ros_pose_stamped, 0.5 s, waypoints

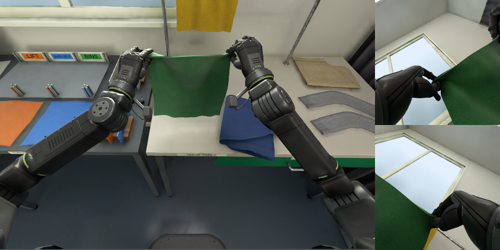R 586 -122 1130, 88 28 -37, 35 11 93, 0, tips 13 30 105, 18 41 105, 3 39 105, -10 38 103, -23 69 92. L 580 113 1101, 88 -29 -37, -35 12 -93, 0, tips 18 -57 96, 17 -71 108, 4 -32 102, -10 -56 103, -24 -58 92. Base. Head 0 53. Camera 128 0 1392, 60 0 -80, 0 -100 0
right_pose: {position: {x: 0.5857, y: -0.1223, z: 1.1301}, orientation: {x: 0.489, y: 0.669, z: 0.452, w: 0.331}}
right_gripper: {position: 0.0000}
right_thumb: {thumb_x: 0.0134, thumb_y: 0.0302, thumb_z: 0.1049}
right_index: {index_x: 0.0181, index_y: 0.0405, index_z: 0.1050}
right_middle: {middle_x: 0.0032, middle_y: 0.0386, middle_z: 0.1054}
right_ring: {ring_x: -0.0101, ring_y: 0.0384, ring_z: 0.1026}
right_little: {little_x: -0.0231, little_y: 0.0693, little_z: 0.0920}
left_pose: {position: {x: 0.5803, y: 0.1133, z: 1.1006}, orientation: {x: -0.485, y: 0.671, z: -0.453, w: 0.329}}
left_gripper: {position: 0.0000}
left_thumb: {thumb_x: 0.0184, thumb_y: -0.0565, thumb_z: 0.0956}
left_index: {index_x: 0.0174, index_y: -0.0707, index_z: 0.1079}
left_middle: {middle_x: 0.0040, middle_y: -0.0324, middle_z: 0.1021}
left_ring: {ring_x: -0.0103, ring_y: -0.0562, ring_z: 0.1026}
left_little: {little_x: -0.0236, little_y: -0.0579, little_z: 0.0919}
base: {forward: 0.0000, left: 0.0000, turn_left: 0.000}
head: {pan: -0.001, tilt: 0.921}

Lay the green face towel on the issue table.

right_pose: {position: {x: 0.6027, y: -0.1083, z: 1.0561}, orientation: {x: 0.522, y: 0.721, z: 0.368, w: 0.268}}
right_gripper: {position: 0.0006}
right_thumb: {thumb_x: 0.0168, thumb_y: 0.0631, thumb_z: 0.0866}
right_index: {index_x: 0.0150, index_y: 0.0218, index_z: 0.0946}
right_middle: {middle_x: 0.0044, middle_y: 0.0284, middle_z: 0.0994}
right_little: {little_x: -0.0231, little_y: 0.0698, little_z: 0.0920}
left_pose: {position: {x: 0.5896, y: 0.1275, z: 1.0297}, orientation: {x: -0.523, y: 0.721, z: -0.368, w: 0.266}}
left_thumb: {thumb_x: 0.0166, thumb_y: -0.0644, thumb_z: 0.0896}
left_index: {index_x: 0.0175, index_y: -0.0661, index_z: 0.1081}
left_middle: {middle_x: 0.0045, middle_y: -0.0290, middle_z: 0.0999}
left_little: {little_x: -0.0236, little_y: -0.0580, little_z: 0.0919}
base: {forward: -0.0001, left: 0.0002, turn_left: 0.000}
